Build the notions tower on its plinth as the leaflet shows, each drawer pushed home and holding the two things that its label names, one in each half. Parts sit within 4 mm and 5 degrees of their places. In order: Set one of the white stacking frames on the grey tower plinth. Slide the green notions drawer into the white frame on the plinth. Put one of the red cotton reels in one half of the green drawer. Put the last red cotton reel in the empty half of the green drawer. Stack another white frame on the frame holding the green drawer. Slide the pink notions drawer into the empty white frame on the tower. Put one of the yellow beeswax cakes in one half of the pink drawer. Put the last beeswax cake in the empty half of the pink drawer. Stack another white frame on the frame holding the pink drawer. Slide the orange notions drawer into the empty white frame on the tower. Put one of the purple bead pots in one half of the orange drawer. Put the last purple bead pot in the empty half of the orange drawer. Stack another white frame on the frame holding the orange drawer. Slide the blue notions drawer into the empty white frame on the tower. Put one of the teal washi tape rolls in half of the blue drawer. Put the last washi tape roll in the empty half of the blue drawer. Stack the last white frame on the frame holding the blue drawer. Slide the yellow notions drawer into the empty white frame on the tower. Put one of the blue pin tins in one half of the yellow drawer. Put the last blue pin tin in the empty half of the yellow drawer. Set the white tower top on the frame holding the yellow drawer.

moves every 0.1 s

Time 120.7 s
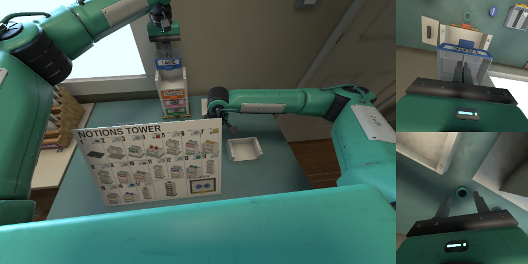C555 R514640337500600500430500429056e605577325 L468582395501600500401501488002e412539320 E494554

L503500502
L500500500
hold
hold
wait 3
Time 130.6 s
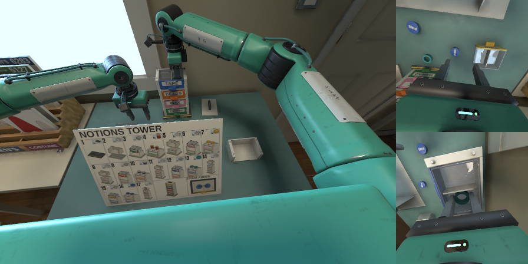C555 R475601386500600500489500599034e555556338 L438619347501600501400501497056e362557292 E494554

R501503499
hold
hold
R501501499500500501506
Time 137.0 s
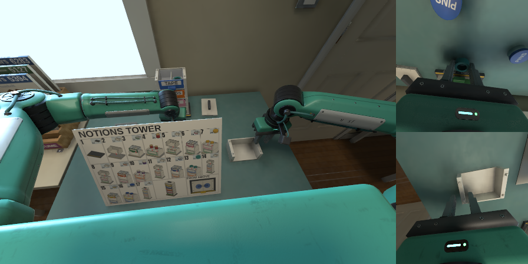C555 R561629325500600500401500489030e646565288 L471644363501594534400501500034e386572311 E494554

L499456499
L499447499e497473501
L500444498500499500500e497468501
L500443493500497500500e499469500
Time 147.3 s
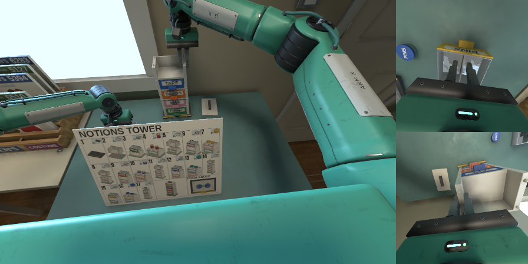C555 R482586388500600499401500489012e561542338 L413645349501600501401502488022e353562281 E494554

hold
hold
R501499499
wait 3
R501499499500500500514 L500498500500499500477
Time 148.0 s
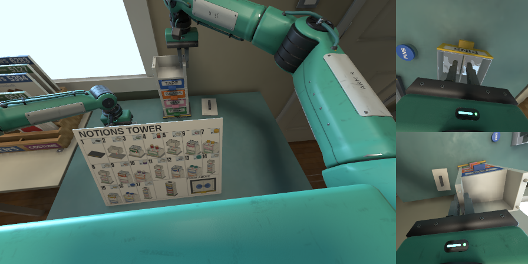C555 R482586388500600499401500489012e561542338 L413646349502600501401502488022e353562281 E494554

hold
L501499499
hold
hold
hold
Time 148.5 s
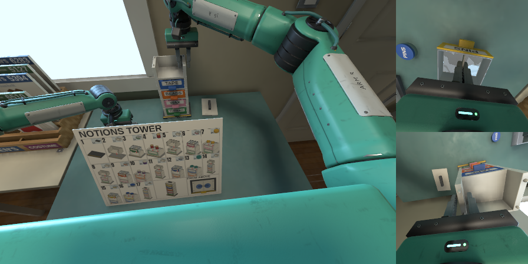C555 R482586388501600499401500489026e560542338 L413646349501600500401501487002e353562281 E494554

R502494499 L501497499
R502487498 L501494499
R502475497500503500500 L501486499
R502467496500507500530 L501478499
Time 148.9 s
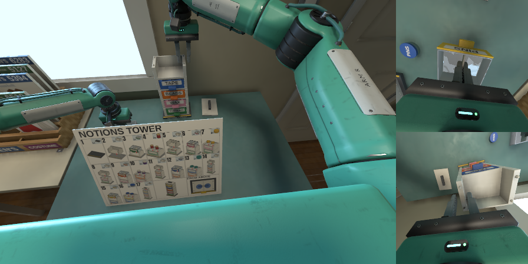C555 R483578387501600499400501492026e560539337 L413642348502600500401502487002e353561280 E494554

R504470494500515501500 L501470499
R507480491500525500500 L503464499
R512490488500535500500 L507461500e500484500
R516496483500542501500 L511461499e503483504
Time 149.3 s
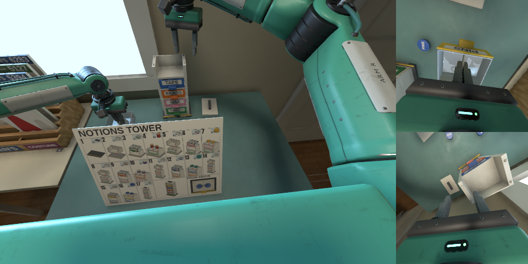C555 R486570383500600499406500535056e563534336 L415625349502600501401502487002e352554280 E494554

R519499478500545501500 L520462498e506485508
R521500475500545500500 L528462498e511484514
R522506473499545500500 L533465498
R523511473500546501500 L536466499500501500500
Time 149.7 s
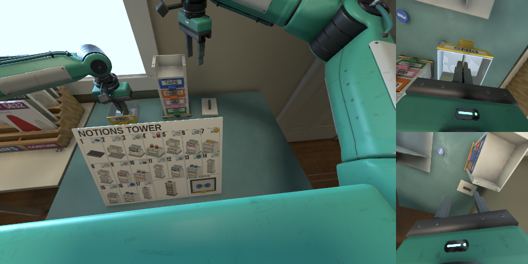C555 R495572373500600500450500587056e577534335 L427610348501600500401501487002e356547284 E494554

R523524473500546501500e533507495 L537468500
R522537474499545501500e531512495 L537468501
R520547476499545501500 L536467503
R518552479499545500500 L535467505
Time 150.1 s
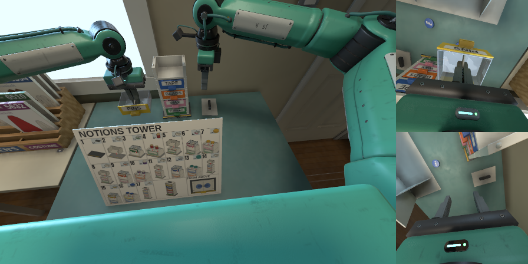C555 R504590362499600500517500599056e591539332 L443596349501600500401501488002e364541293 E494554

R515553482500545500500 L533466509
R512552485500544501500 L531466512
R510546488500539501500 L528465516
R508539490500533500500 L526464519
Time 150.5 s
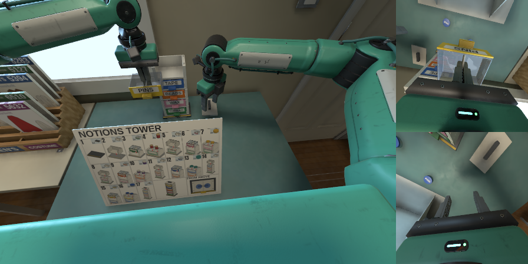C555 R509612356499600501572500570056e599549330 L456581356501600500401501488002e376534302 E494554

R504528493500525500500 L522465523e531482516
R502519496500518500500 L520467527501501500500e532484515
R502510498500510500500 L517472531e533489515
R501503498500504500500 L515478534e535492515
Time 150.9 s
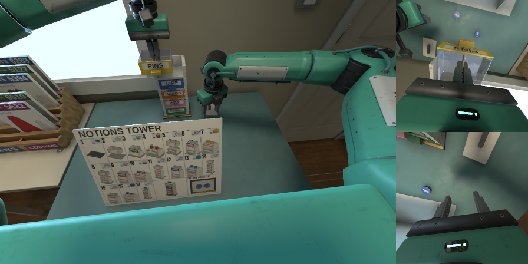C555 R510620355500600501586500552056e600554330 L463569367501600500401501489002e390527309 E494554

R500500499 L511485537e535496515
L508492538e535501515
L506500536e533505514
L504505532e531507513
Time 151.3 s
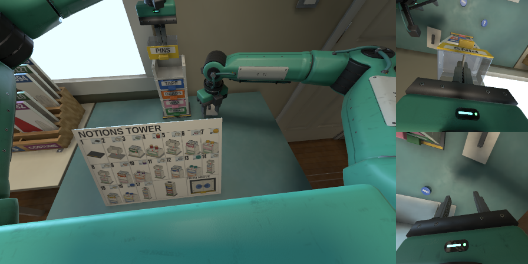C555 R510620355500600501586500551056e600554330 L468566385501600500401501489002e405526315 E494554

L502507527e526508510
L501506521e522508508
L501504514e518506506
L501503509500500500500e515504504
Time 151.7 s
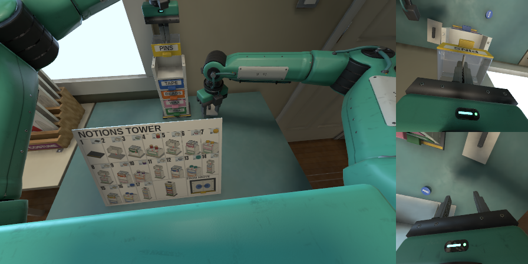C555 R510620355500600501586500551056e600554330 L469568394501600501401501489002e414528318 E494554

L500502505
hold
hold
hold
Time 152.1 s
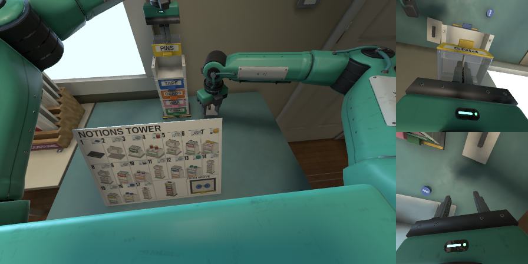C555 R510620355500600501586500551056e600554330 L469569395501600501401501489002e416529319 E494554

hold
hold
R499499499 L499499498
R498499499 L498499498
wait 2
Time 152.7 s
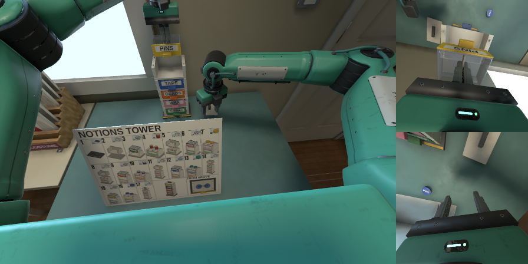C555 R510620355500600501586500551056e600554330 L469569395501600501401501489002e415529318 E494554

hold
hold
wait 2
L500499495
L501500492
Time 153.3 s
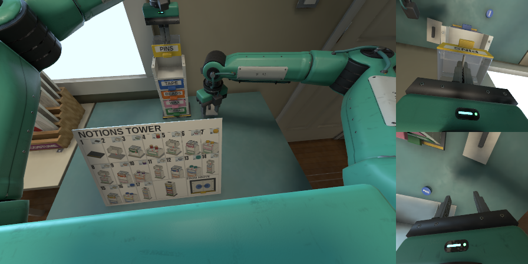C555 R510620355500600501586500551056e599554330 L469569395501600501401501489002e415529318 E494554

L501501487500500499500
L501503484500500498500
L501505483500500496500
L502506485500500496500
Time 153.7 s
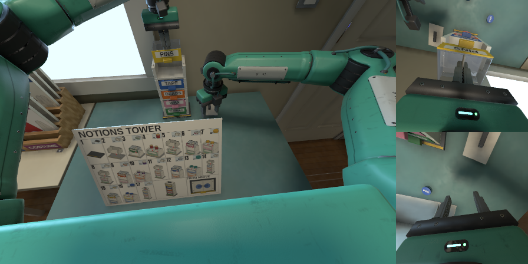C555 R510620355500600501586500551056e600554330 L470571388505600501401505489002e408530317 E494554

L501506489500500497500
L500506493500500497500
L500506496
L499505498
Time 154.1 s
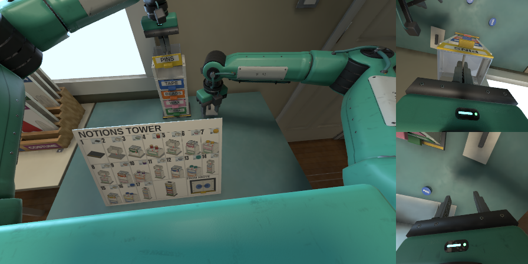C555 R510620355500600501586500551056e600554330 L470574386508600501401508489002e403532316 E494554

L498502499
L497500499
L498501498500500503500
L499502498500500505500
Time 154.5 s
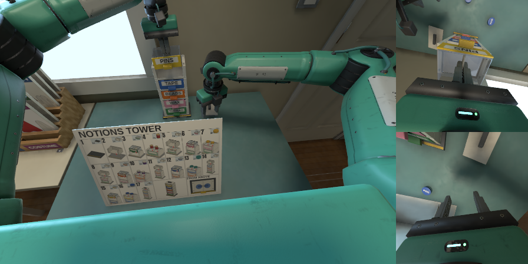C555 R510620355500600501586500551056e600554330 L469575386505600501401505489002e403533316 E494554

L500502499500500505500
L501502499499500503500
L501502499
L500500499500500501500
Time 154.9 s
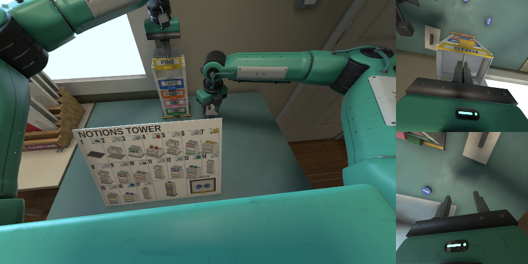C555 R510620355500600501586500551056e600554330 L469577386501600500401501489002e406532317 E494554

hold
hold
L500504498
L500509499
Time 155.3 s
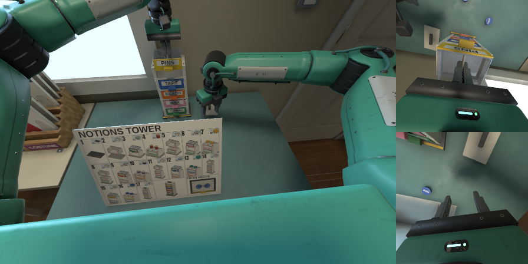C555 R510620355500600501586500551056e600554330 L470578386501600500401501489002e406533317 E494554

L499512499e501506502
L499513499e500505501
L500513499
L500511500
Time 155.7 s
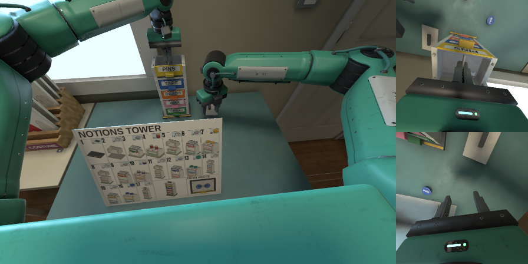C555 R510620355500600501586500551056e600554330 L469584386501600500401501489002e405535317 E494554

L500507500
L499503500
L499501500
L499500500
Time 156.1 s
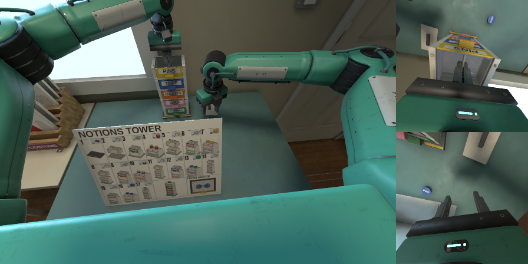C555 R510620355500600501586500551056e600554330 L469586387501600500401501489002e405536318 E494554

L500499500
hold
hold
hold
L499499499500500500514
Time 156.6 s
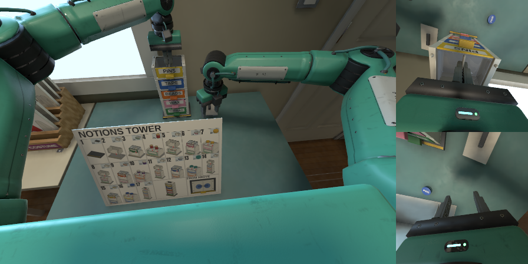C555 R510620355500600501586500551056e600554330 L469586387501600500401501489002e405536318 E494554

hold
hold
hold
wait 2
R497499493500501500500 L500492499
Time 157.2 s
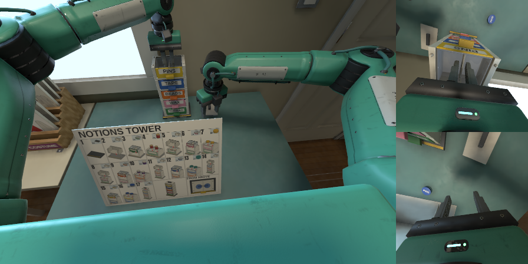C555 R510620354500600501586500551056e600554330 L469586387501600500401501489016e405536318 E494554

R494499485500502500500 L500484499
R485500474500505500500e491498504 L499472497500502499500
R474503465500507500500e481499508 L496464495500506499539
R464512462500509500500 L487468490500515500500
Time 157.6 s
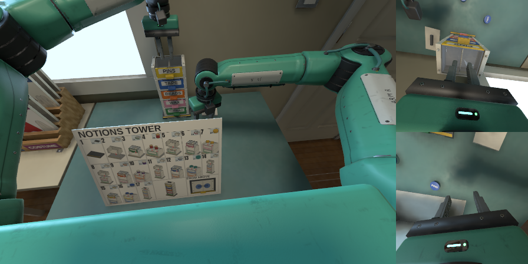C555 R501621342500600501590500543056e595553332 L468573386501600500400501496035e406531317 E494554

R459522464500511500500 L477479484500525500500
R458530473500510500500 L467492477500536500500e465499486
R461532485500508500500 L459503470500544500500e454505481
R469528496500506500500 L455517467500547500500e449516478
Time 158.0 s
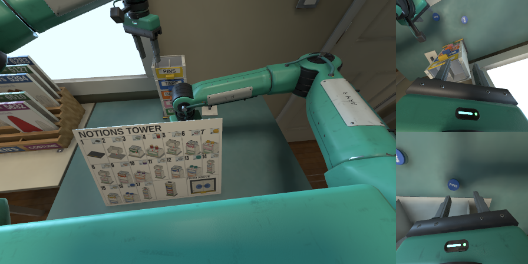C555 R484635332500600501595499530056e577561337 L453572375501600500414501552055e391531310 E494554

R477520504500504501500 L455531466499547500500e450524476
R487512508500502501500 L458544468499546500500e454529475
R494505507500501500500 L461552471499544500500e459533475
R498501504 L467555475499539500500e467531477
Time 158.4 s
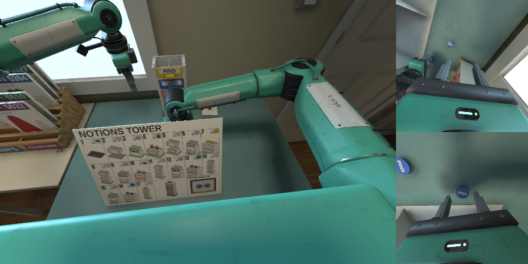C555 R479639336500600500596500527056e570565338 L434592362500600499466501594055e369543298 E494554

L473555479500533500500e475527480
L482550484500524500500
L489543489499515500500
L495533495499507500500
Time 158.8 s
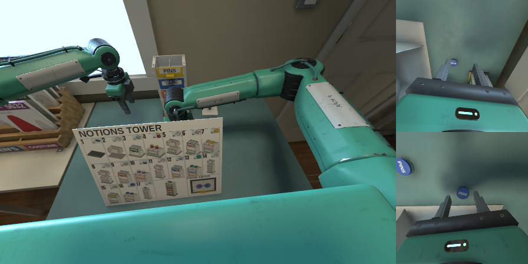C555 R479639336500600500596500527056e570565338 L427614356500600499498501600055e361553291 E494554

L498523498500503500500
L500512499
L501503499
hold
L502499499
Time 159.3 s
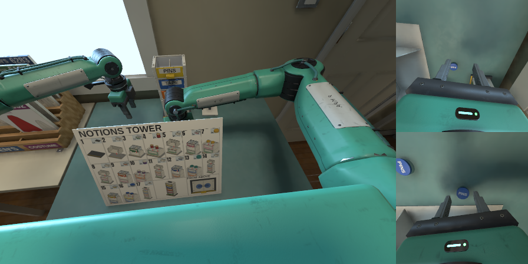C555 R479639336500600500596500527056e570565338 L426618356501600499499501600055e360556290 E494554

hold
L501499499
hold
hold
hold
R502499500 L502499500
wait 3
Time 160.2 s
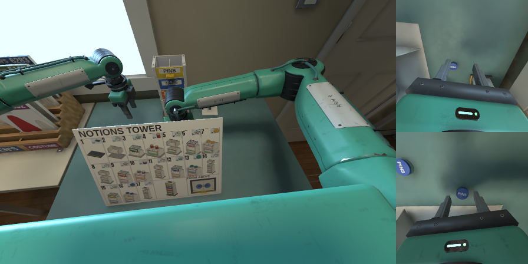C555 R479639336500600500596500527056e570565338 L427619356501600499499501600055e360556291 E494554

R501502498
R502506498
R502511498
R502513499
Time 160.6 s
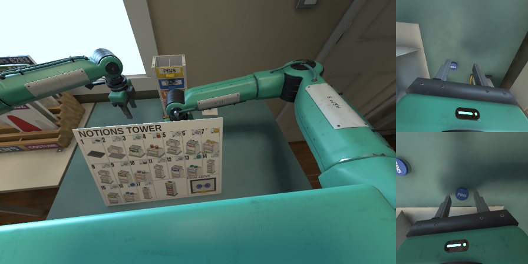C555 R479642336500600500596500527056e571567338 L427619356501600499499501600055e360556291 E494554

R501513499
R501511499500500500500 L501498499
R501507499
R501503499
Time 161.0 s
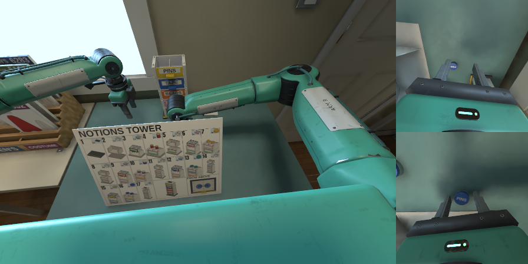C555 R479647335500600500596500527056e570570337 L427618356501600499499501600055e360556291 E494554

L501499499
hold
R501499499500500500475
hold
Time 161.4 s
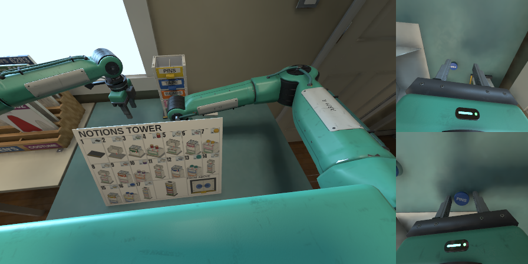C555 R479647335500600500596500527054e570570337 L427618356501600499499501600055e360556291 E494554

hold
hold
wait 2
R501493499 L505501498500497500500
R501484499 L510504496500493500500
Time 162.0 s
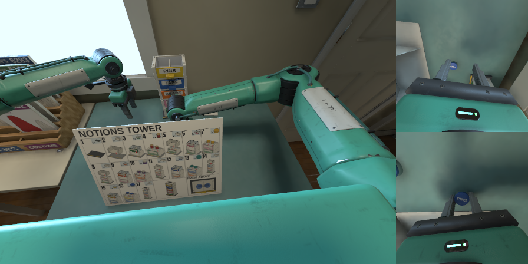C555 R480646335500600500596500527034e570569337 L427619356501600499497501600055e361557291 E494554

R501468500 L519513493500485501500
R500452499 L526522491501478501500
R501444498e503468501 L529529490501475500500e513510513
R501441497e502466500 L529531489500476500500e514513513
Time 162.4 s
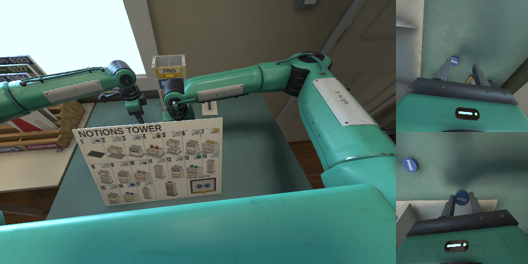C555 R480628335500600501596500527034e572559338 L437628353501600499468501595055e365560295 E494554

R502440493500496500500e503468499 L522526491500482500500e513516511
R503440491500491500500e504470498 L515520494500488500500e508512507
R502441504500480500500e502472497 L508511497501493500500
R500442521500470499500 L503505498
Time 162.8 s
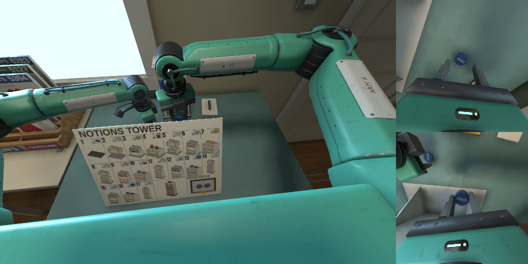C555 R480602335500600501591499542034e573545337 L444638350501600499449501586055e368565299 E494554

R498445538499464499500
R496449549500461500500
R496453556500459500500
R496457558501459500500
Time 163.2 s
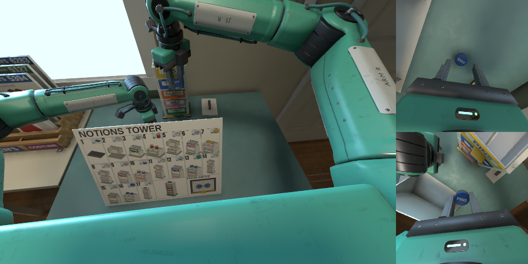C555 R478579355500600499552500585034e569536336 L444638350501600500449501586055e368565298 E494554

R495469558501461500500
R494482556502463500500
R495495547502470500500
R497503536501479500500
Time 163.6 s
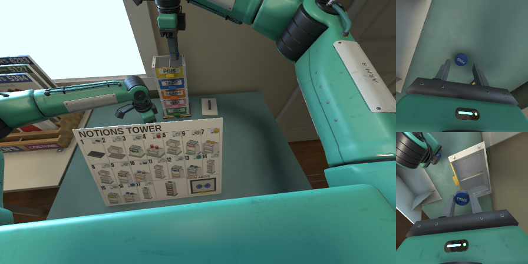C555 R476570377500600499505501600034e556534336 L445638350501600500449501586055e368565298 E494554

R499505522501488500500
R500503511501495500500
R501502504501498500500
hold
